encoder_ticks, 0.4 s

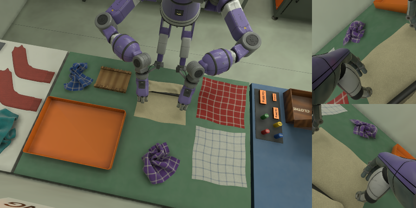R joints 99 37 -79 96 50 -71 54, 584 -103 67, -10 -1 -99, 99 13 -10, 37, tips 15 21 124, 21 73 125, 4 73 125, -13 73 122. L joints 106 37 -88 95 53 -67 58, 586 102 68, -10 2 -99, -99 13 11, 37, tips 15 -21 124, 21 -73 125, 4 -73 125, -12 -73 122. Torso joints 399. Base. Camera 992 16 971, -37 -5 -93, -18 98 2
3177,2469,1146,3139,2618,1242,2668,37,15,21,124,21,73,125,4,73,125,-13,73,122,3249,2468,1049,3135,2651,1282,2706,37,15,-21,124,21,-73,125,4,-73,125,-12,-73,122,399,0,0,2048

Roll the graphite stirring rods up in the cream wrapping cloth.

3167,2391,1147,2940,2549,1331,2667,37,15,20,124,21,73,125,4,73,125,-13,74,122,3225,2396,1052,2948,2578,1365,2714,37,15,-21,124,21,-72,125,4,-73,125,-12,-73,122,399,0,0,2048
